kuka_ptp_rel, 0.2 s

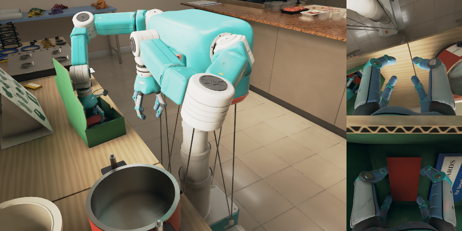R joints 85 46 -99 104 87 -64 22, 426 -171 16, 0 -1 -100, 61 79 -1, 82, tips 0 -48 123, 47 0 123, 0 47 123, -47 0 123. L joints 71 61 -50 139 99 -100 33, 293 197 197, 2 -2 -100, -49 87 -3, 50, tips 0 32 123, 32 0 123, 0 -32 123, -32 0 123. Torso joints 482. Base. Camera 563 896 607, -39 -77 -50, -88 47 -4

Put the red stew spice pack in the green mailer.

R: PTP_REL {A1 0.00, A2 0.16, A3 0.02, A4 0.10, A5 0.00, A6 -0.01, A7 -0.06}
R: GRIP(87.3)
R: SET_thumb({thumb_x 0.0, thumb_y -4.3, thumb_z -0.1})
R: SET_index({index_x 5.0, index_y 0.5, index_z 0.0})
R: SET_middle({middle_x 0.0, middle_y 4.9, middle_z 0.0})
R: SET_ring({ring_x -4.9, ring_y 0.5, ring_z -0.1})
L: PTP_REL {A1 0.02, A2 -0.01, A3 0.00, A4 0.03, A5 0.01, A6 -0.01, A7 0.05}
L: GRIP(50.9)
